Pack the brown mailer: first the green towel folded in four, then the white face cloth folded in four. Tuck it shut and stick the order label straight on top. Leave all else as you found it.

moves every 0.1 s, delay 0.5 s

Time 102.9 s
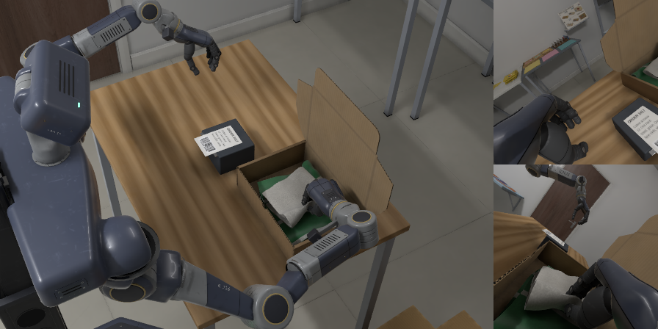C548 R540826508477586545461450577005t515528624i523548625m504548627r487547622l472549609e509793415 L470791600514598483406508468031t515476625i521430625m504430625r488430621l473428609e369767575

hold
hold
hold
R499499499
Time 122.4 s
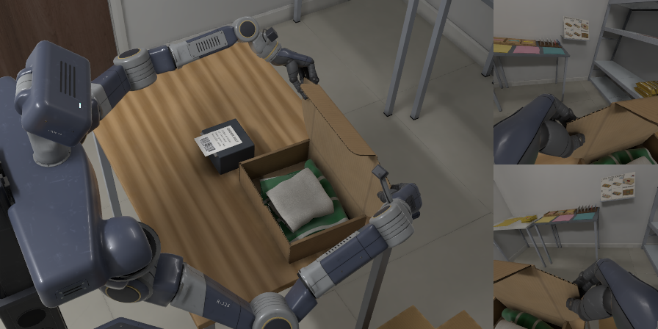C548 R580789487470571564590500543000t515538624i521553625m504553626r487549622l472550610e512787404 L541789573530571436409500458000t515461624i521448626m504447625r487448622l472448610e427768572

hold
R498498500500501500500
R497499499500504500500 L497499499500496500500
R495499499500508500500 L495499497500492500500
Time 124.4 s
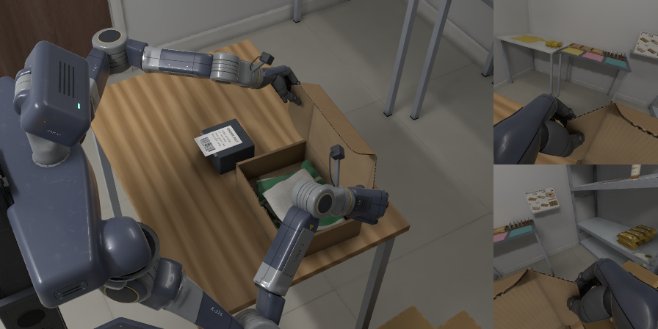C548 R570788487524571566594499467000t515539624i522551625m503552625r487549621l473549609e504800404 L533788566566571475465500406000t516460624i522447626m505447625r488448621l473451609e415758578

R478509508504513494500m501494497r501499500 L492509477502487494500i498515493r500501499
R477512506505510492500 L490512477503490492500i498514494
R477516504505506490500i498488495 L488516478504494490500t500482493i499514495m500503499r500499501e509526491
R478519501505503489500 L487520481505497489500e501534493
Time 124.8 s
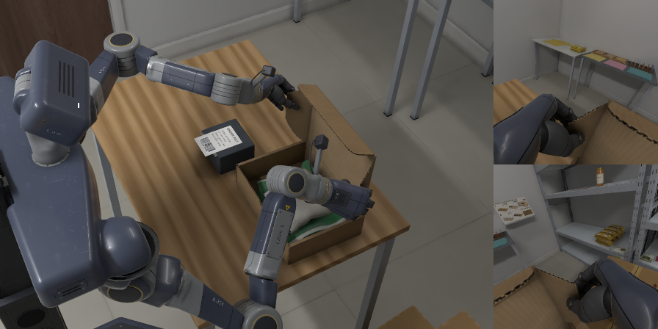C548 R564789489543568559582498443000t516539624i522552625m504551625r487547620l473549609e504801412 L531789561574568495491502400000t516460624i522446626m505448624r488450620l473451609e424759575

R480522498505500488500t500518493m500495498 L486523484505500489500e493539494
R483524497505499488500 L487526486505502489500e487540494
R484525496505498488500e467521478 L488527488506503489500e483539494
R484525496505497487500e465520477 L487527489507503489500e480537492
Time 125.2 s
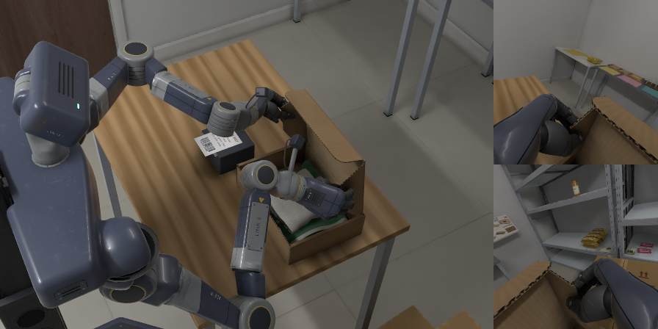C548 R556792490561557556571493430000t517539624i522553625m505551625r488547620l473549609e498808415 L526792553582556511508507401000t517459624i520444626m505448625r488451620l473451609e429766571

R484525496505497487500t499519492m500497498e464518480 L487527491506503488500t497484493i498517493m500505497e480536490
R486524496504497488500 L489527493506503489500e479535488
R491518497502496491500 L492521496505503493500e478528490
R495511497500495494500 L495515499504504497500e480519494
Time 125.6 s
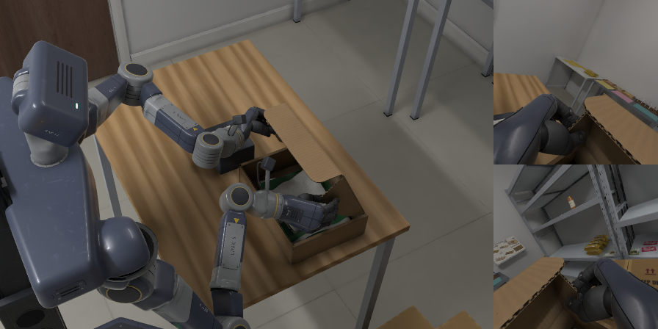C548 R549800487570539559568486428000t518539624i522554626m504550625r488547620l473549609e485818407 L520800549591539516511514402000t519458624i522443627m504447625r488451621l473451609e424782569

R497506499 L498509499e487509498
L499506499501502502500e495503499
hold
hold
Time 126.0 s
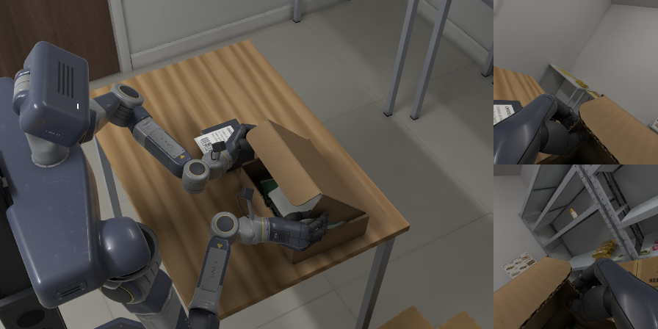C548 R544809485574522563567478429000t517539624i522554626m504550625r488547620l473549609e471823399 L515808547596521516511521403000t518458624i523443627m504447625r488451621l473451609e414796565

R498501502t499514495i498489496m500498499 Lt496484493m500504498
R497501501t500505499i499496499m500499500
Rt500499500i500501500m500501500r500501500l500501500
R497500502t500498500i501502500m500502500r500503500l500503500
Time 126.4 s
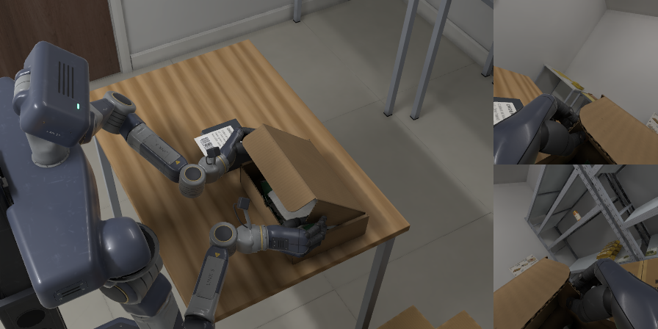C548 R544810484573520565568477430000t517539624i522554626m504550625r488547620l473549609e470823397 L514809547597520514509523403000t518459624i523444626m504448625r488451621l473451609e411799564

Rt500497499i501503499m500503499r500504500l500504500 Lt496483493i497517493
R498500500t500496500i500503500m500504500r500505500l500505500
Rt499488500i500511499m500511500r500515501l499515501
R497500499t499491501i499511499m501512500r500513501l500516500
R490500496i499510498m501513499 Lt495484493i498518492
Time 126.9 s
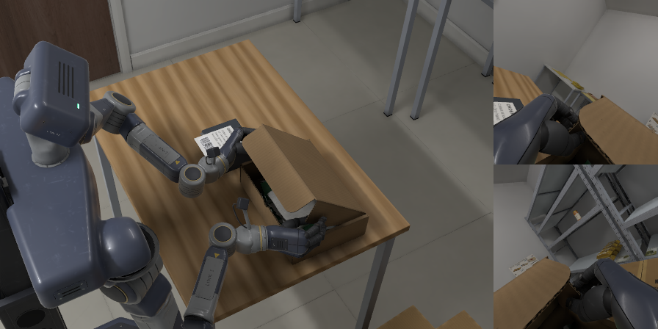C548 R543810484573520565568477431001t517538624i521556626m504551625r488547620l473549609e470823396 L514809547597520514509523403000t518459624i523444626m504448624r488451621l473451609e411799564

R483501490t499498500i499502500m500507500r499507501l500506499 L500503499
R476501486i500498500m499502500 Li498517493
R472500484r499504500
R474498480498499500500i500498500l500501500
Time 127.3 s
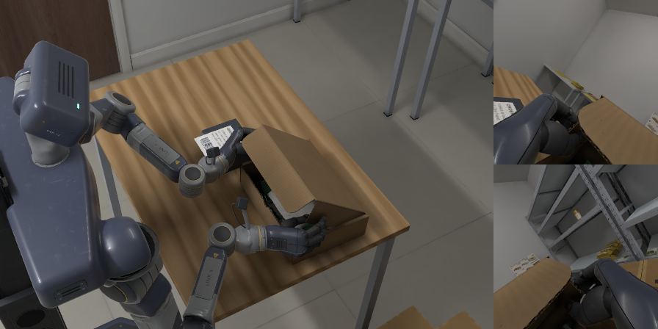C548 R542810484573521566569477431017t516530624i522564626m504560625r488558621l472560610e469823396 L514809547597520514509523403000t517459624i522444626m504448624r488451621l473451609e411799564

R479496475496497502500
R489491469492494504500
R498487466488491506500t500497500i500502500m500502500r500503500l500503500
R501484472487490507500
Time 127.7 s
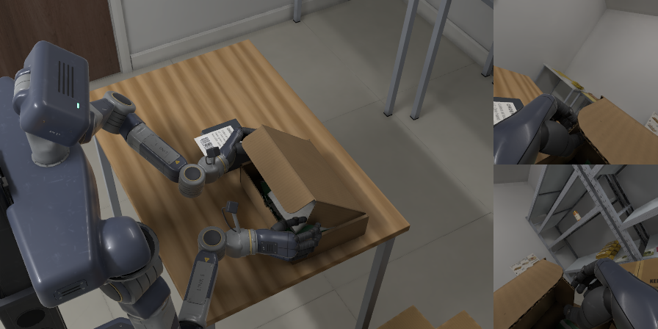C548 R534811480573521566569477431027t515527624i521569625m504568625r488567622l472569609e467822389 L514809547597520514509523403000t517460624i522445626m504448624r488451621l473451609e411799564

R501481482487490507500t500496500i500504500m500504500r500504500l500504500
R500478493486490507500t500496500i500505500m500504500r500504500l500504500
R499477500486490507500t500496500m500504500r500504500l500504500
R499478503486490506500t500494500i500505500m500505500r500505500l500505500e525477498 Lt495483493i498517493m501502499
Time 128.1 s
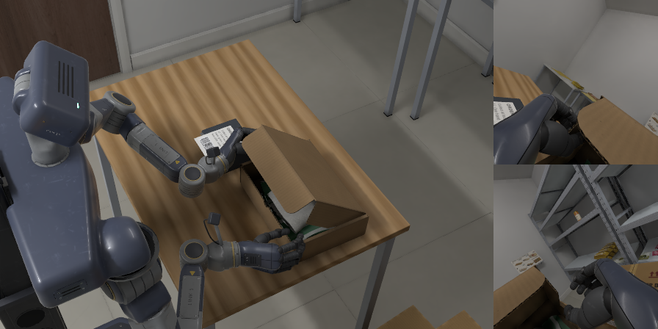C548 R527808468567530568574473438026t515526624i521567625m504568625r487568621l472570609e474810371 L514809547597520514509523403000t517460624i522444626m504448624r488451621l473451609e411799564

R500478503487490506500t500496500e529472500
R500478504487490507500t500494500i500506500m500506500r500506500l500506500
R499478504487490507500t500497500i500503500m500503500r500503500l500503500
R498479505486490507500t500493500i500507500m500507500r500507500l500504500
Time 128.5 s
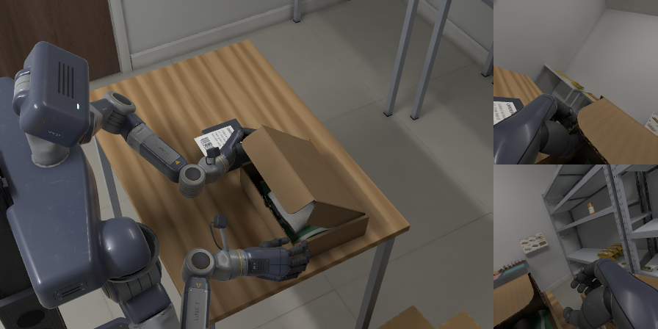C548 R527801462552551569585471457035t515522624i521572625m504572625r487573621l473575609e479798362 L514809547597520514509523403000t517460624i522444626m504448624r488451621l473451609e411799564

R499480507486490507500t500497500i500503500m500503500r500503500e529460507
R500482511487489507500t500493500i500507500m500507500r500507500l500507500e526460513
R500485516487489507500t500497500i500503500m500503500r500503500l500504500e526464519
R501489521487490507500t500494500i500506500m501506500r500506500l500505499e526466526
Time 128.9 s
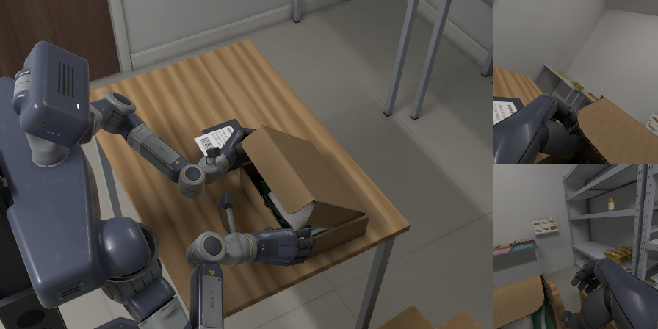C548 R526792463536569563593473476047t515516624i521578625m504578625r487579621l473581609e492785363 L514809547597520514509523403000t517460624i523444626m505448624r488451621l473451609e411799564

R502492526487490507500i500503500m501503500r500503500
R503496531487490507500t501495500i500504500m500504500r500504500
R503498535487490507500i500503500m500503500r500503500
R503499537487490507500t500496500i500503500m500504500r500503500
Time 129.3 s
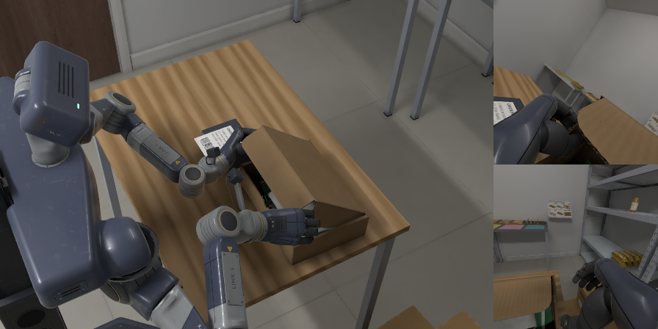C548 R526784467519584551598480497059t515510624i521584625m503584625r487585622l472587609e504768369 L514809547597520514509523403000t517460624i523444626m505448624r488451621l473451609e411799564

R503499537487490506500t500496500i500504500m500504500r500503500l501502500
R503499537486490506500r500503500e511480548
R503499537487490506500t500497500i500503500m500503500r500504500l500504499e507483549
R504500537487490506500i500502500l499504498e503486551 Lm500501500
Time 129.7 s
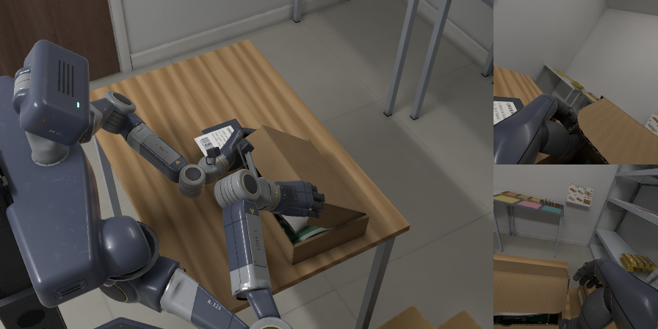C548 R526782479502594534599492515069t515505624i521589625m504589625r487589622l472590608e515756385 L514809547597520514509523403000t517460624i523444626m505448624r488451621l473451609e411798564

R503501536487490506500t500498500i500502500m500502500l499504498
R501503530490492505500
R500507522492494504500t500499500
R499513512495496502500 Li497518492
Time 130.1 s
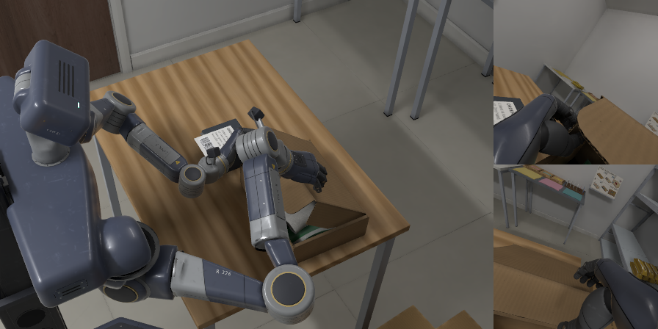C548 R527782495489598513595507530077t515501624i521593625m504593625r487593622l473592608e519748407 L514810547597520514509523403000t517460624i523445626m505448624r488451621l473451609e411799564

R497517504498498501500
R497515499
R497511498
R498505498
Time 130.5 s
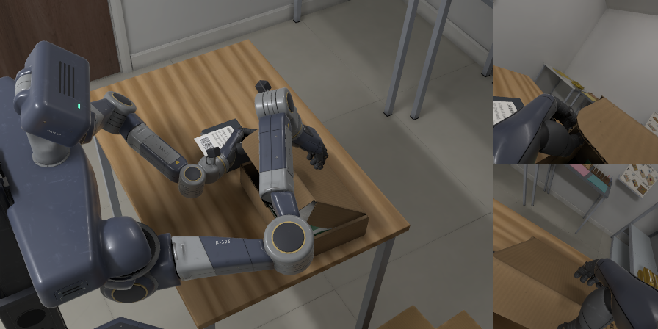C548 R528783509479598493589522540081t515498624i521595625m504595625r487595622l473593608e518745426 L514810547597520514509522403000t517460624i523445626m505448625r488451621l473451609e411799564

hold
hold
hold
hold
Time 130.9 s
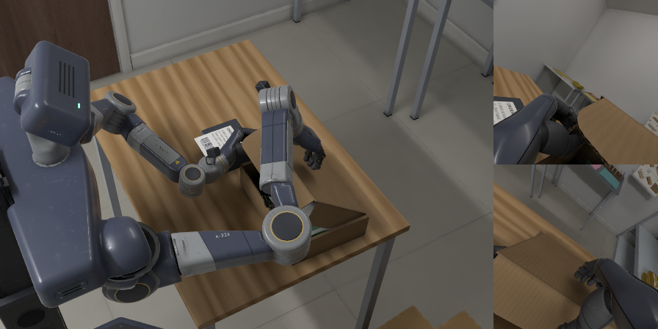C548 R527789511478597489587525542082t515498624i521595625m504595625r487595622l473593608e518749427 L514810547597520514509522403000t517460624i523445626m505448625r488451621l473451609e411799564

R500500499
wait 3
Lt497491497i498509497e498502498
L499502499t501500500i500501500m500501500e495506496
Lt500501500i500499500m500498500r500498500l500498500e495507496
L499502499t500503500i500498500m500497500r500497500l500497500e495507496
L498501499t499503500i500497500m500495500r500495500l500495500e494507495
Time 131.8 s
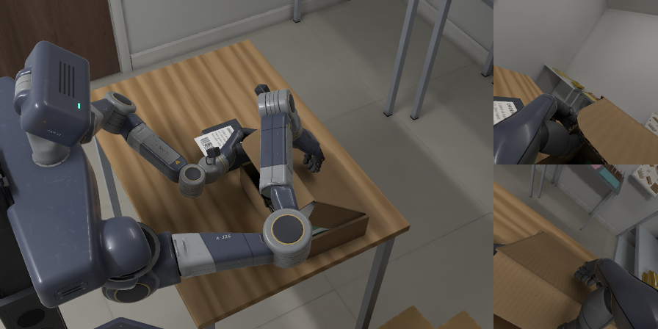C548 R527790510478597489587525542082t515498624i521595625m504595625r487595622l473593608e519749427 L514810547597520514509522403000t517460624i523445626m505448625r488451621l473451609e411799564

L498500499t499508500i500493499m500491500r500492500l499488500e494507495
R499500499 L498500499t498510500i499488498m500488500r500489500l499484501e495508495
L497500498i498492499e494508494
L490499495t499505500r499490501l500492500e487511492
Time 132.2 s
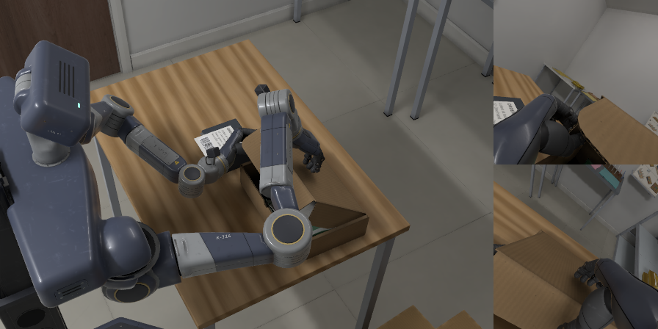C548 R527790510478597489587525542082t515498624i521595625m504595625r487595622l473593608e519749427 L514810547597521513509523403002t518462625i523443627m505447625r488450621l473450609e409802562

Ri500501500 L481498492i499501501e480514489
L473497488i500501500e472518485
L469496487i500501500e472512488
Rm500500501 L468494492
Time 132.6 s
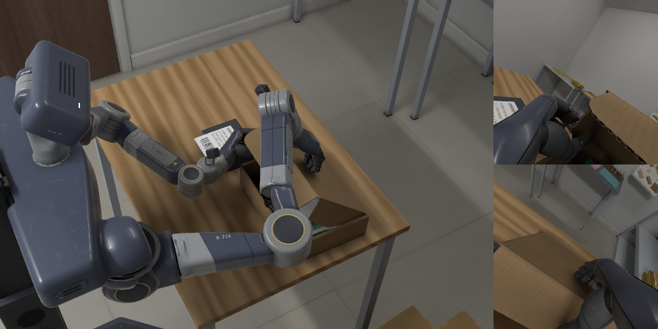C548 R527790511478597489587525542082t515498624i521595625m504595625r487595622l473593608e519749427 L513810546597521513508523403021t516470625i523433625m505436625r488440621l472436609e406805560

L468493499t500501500i500499500m499498501r500499500l501498500
Ri500499500 L468490511
L468488523t500504500i500496500m500496500r500496500l500496500e460482512
L467484529t500512500i500488500m500489500r500488500l500490500e449481505
